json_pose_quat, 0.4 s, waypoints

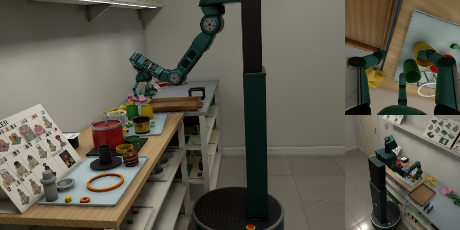R 527 -144 912, 1 -1 -100, 13 99 -1, 81, tips 0 -49 153, 42 24 152, -42 24 152. Base. Camera -106 1773 1320, 23 -94 -26, -97 -22 -9
{"arm": {"position": [0.527, -0.144, 0.912], "rotation": [0.007, 0.063, 0.998, -0.005], "gripper": 0.081, "thumb": [0.000, -0.049, 0.153], "index": [0.042, 0.024, 0.152], "middle": [-0.042, 0.024, 0.152]}, "base": [0.000, 0.000, 0.000]}

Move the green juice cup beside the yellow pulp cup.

{"arm": {"position": [0.604, -0.078, 0.899], "rotation": [0.002, 0.077, 0.997, 0.000], "thumb": [0.000, -0.048, 0.153], "middle": [-0.043, 0.024, 0.152]}}
